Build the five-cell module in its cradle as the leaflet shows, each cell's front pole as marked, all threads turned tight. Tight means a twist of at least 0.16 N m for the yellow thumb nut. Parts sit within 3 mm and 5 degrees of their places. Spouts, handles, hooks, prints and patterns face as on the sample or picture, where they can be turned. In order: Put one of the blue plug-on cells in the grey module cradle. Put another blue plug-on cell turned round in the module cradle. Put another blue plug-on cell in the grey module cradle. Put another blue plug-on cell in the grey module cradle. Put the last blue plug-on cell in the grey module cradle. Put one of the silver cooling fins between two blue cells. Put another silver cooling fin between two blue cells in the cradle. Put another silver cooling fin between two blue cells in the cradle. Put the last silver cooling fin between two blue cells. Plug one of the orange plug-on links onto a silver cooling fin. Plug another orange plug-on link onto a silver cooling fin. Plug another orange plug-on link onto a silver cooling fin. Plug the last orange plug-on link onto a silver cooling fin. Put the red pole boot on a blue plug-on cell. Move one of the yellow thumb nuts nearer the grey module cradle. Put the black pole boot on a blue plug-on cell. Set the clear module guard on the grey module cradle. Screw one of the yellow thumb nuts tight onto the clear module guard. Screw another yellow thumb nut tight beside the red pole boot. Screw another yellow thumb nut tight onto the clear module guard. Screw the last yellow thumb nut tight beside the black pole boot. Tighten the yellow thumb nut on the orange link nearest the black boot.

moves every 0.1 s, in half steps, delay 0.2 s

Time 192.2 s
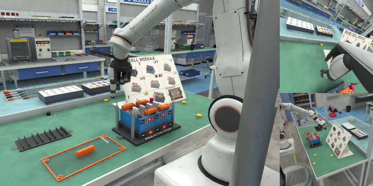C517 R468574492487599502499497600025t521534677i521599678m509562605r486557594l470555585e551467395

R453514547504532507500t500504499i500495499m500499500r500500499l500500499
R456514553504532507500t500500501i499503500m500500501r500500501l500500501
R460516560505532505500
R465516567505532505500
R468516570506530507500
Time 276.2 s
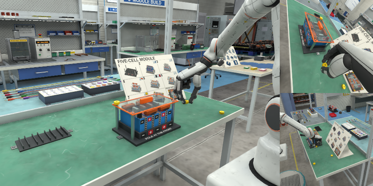C517 R559583497501600499401501511014t523547676i534582677m508583677r486557586l470557577e600471408

R411446495t500519494i498490496m500490496l500501497
R411448495r500502498l500501498
R417456496
R425468496
R454494496i498491497r499502499
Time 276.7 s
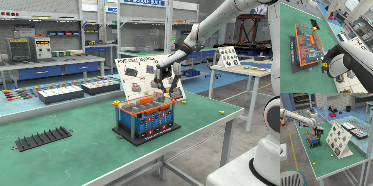C517 R533569495501600499401501511013t523547676i533582678m508583678r486559581l469559573e595470404

R481516498500500502500
R500518498
hold
hold
hold
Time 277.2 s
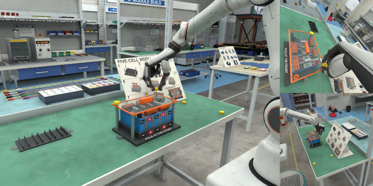C517 R522568495501600499401501511013t523548676i533582678m508583678r485561580l469559572e591471405

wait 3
R502498500
hold
Rt499518494
hold
hold
R506506499
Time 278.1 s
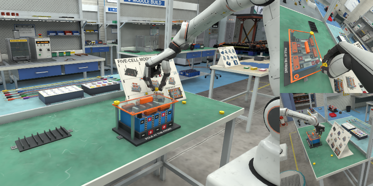C517 R522568495500600499401500511013t523547676i533582678m508583678r485561580l469559572e591471405

R508514498
R506514499
R502508498
R502506498
R502506500
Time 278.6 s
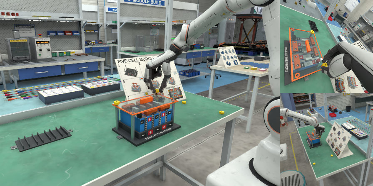C517 R523570495500600499401500511013t523548676i533582678m508583678r485561580l469559572e591471406

R502502500
hold
hold
R502502500500506500500t500529490i498485495m499485493
R502504500500516500500t501538484i497481492m499481490
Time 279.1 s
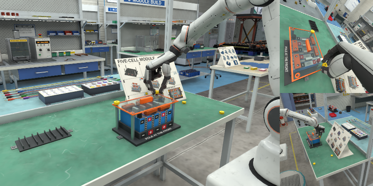C517 R523572495500600499401500511013t523547676i533582678m509582678r485561580l469559572e591471406

R502504500500538500500t501539484i496481492m499481490
R502504498500558500500
R502504498502560500500t501539484
R502504500502556500500i496481492m500481491
R504502499502546500500t501526491i498487496m500487495
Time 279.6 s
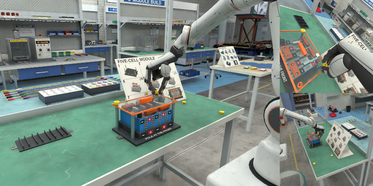C517 R523572495500600499409500542011t522548676i533581677m508581677r485561580l469559572e593469400

R503498497505524503500t500506498i500497499m500497499
R503496497507506505500t500499500i500501500m499500500
R502498500t500499500m499501499
R494498501t500498500i499501500m500501499
R477498497500496500500t500498499i499502499m500502499
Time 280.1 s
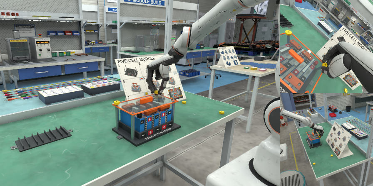C517 R523571495497600502423497564015t523546676i534583678m508583678r485561580l469559572e595467391

R462498496500494500500t500496499i500507500m500507500r500499502l500499502
R457498507500492500500t500498499i500507500m501507500r500499505l501496504
R463498520500492500500t499501500i501506501m501505501r500498505l501497507
R481498535500492502500t498504500m501502501r500498509l501499504
R503498540500492502500t495506500l501500503
